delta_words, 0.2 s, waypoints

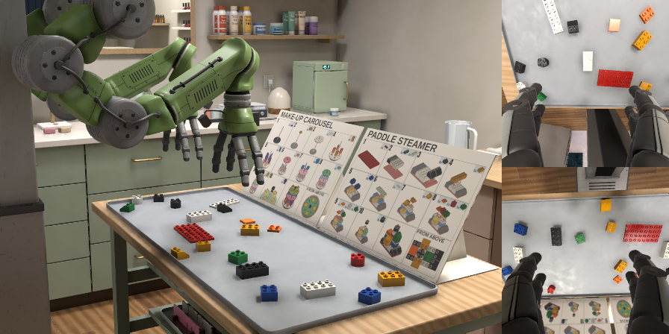R -29 320 1398, 0 100 0, -48 0 88, 126, tips 18 -74 147, 18 74 147, -18 74 147, -18 -74 147. L -182 325 1679, 0 100 0, 48 0 -88, 126, tips 18 73 147, 18 -73 147, -18 -73 147, -18 73 147. Base. Camera 1348, 0 21 98, 100 0 0

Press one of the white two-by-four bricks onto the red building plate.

R right 0 L right 9 down 28 away 3 tipaway 0 close 16t500488500i500512500m500512500r500488500 B500500500
